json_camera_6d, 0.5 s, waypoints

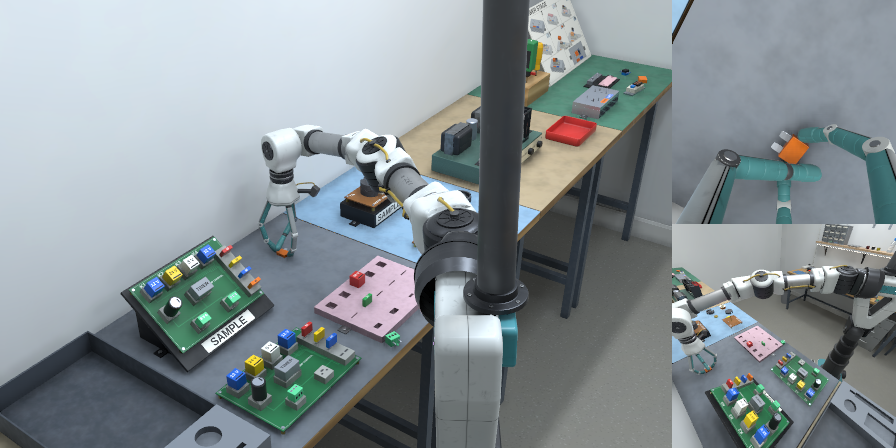R -131 63 2039, 1 86 51, -54 44 -72, 42, tips 0 34 175, 21 12 200, -21 12 200. Base. Camera 1118, -2 -86 -52
{"arm": {"position": [-0.131, 0.063, 2.039], "rotation": [0.844, 0.264, -0.467, -0.536, 0.440, -0.721], "gripper": 0.042, "thumb": [0.000, 0.034, 0.175], "index": [0.021, 0.012, 0.200], "middle": [-0.021, 0.012, 0.200]}, "base": [0.000, 0.000, 0.000]}

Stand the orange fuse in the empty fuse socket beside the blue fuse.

{"arm": {"position": [-0.138, 0.062, 2.041], "rotation": [0.998, -0.050, 0.045, 0.064, 0.507, -0.860], "gripper": 0.042, "thumb": [0.000, 0.034, 0.175], "index": [0.021, 0.012, 0.200], "middle": [-0.021, 0.012, 0.200]}, "base": [0.000, 0.000, 0.000]}
